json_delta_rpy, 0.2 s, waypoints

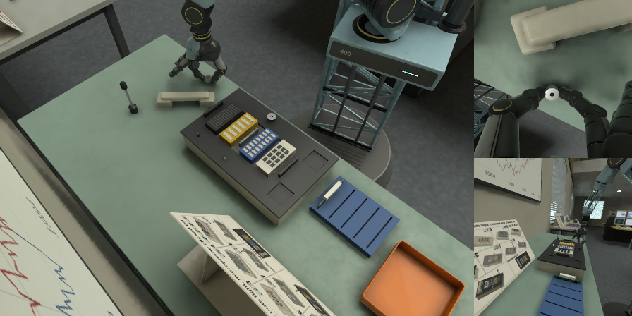R 373 -481 25, 0 0 -100, 25 -97 0, 21, tips 0 -25 175, 30 126 155, 0 19 177, -30 126 156. Base. Camera 1115 100 899, -46 -30 -84, -50 87 -3

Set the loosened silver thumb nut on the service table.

{"arm": {"position": {"x": 0.1, "y": -0.1, "z": 0.6}, "grip": 0.05, "thumb": {"thumb_x": 0.0, "thumb_y": 1.0, "thumb_z": 0.0}, "index": {"index_x": 0.0, "index_y": -0.5, "index_z": 0.4}, "middle": {"middle_x": 0.0, "middle_y": -1.0, "middle_z": 0.5}, "ring": {"ring_x": 0.0, "ring_y": -0.6, "ring_z": 0.5}}}
